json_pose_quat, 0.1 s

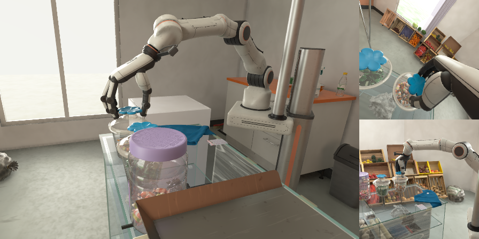R 412 755 157, 0 0 -100, 75 66 0, 69, tips 21 19 177, 30 109 178, 6 110 178, -18 104 173, -39 106 155. Camera -18 1386 391, 35 -88 -32, -92 -38 4
{"arm": {"position": [0.412, 0.755, 0.157], "rotation": [0.000, 0.413, 0.911, 0.002], "gripper": 0.069, "thumb": [0.021, 0.019, 0.177], "index": [0.030, 0.109, 0.178], "middle": [0.006, 0.110, 0.178], "ring": [-0.018, 0.104, 0.173], "little": [-0.039, 0.106, 0.155]}}

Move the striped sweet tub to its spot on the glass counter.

{"arm": {"position": [0.413, 0.755, 0.162], "gripper": 0.097, "thumb": [0.021, 0.004, 0.177], "index": [0.030, 0.126, 0.178], "middle": [0.006, 0.127, 0.178], "ring": [-0.018, 0.126, 0.173], "little": [-0.039, 0.129, 0.154]}}
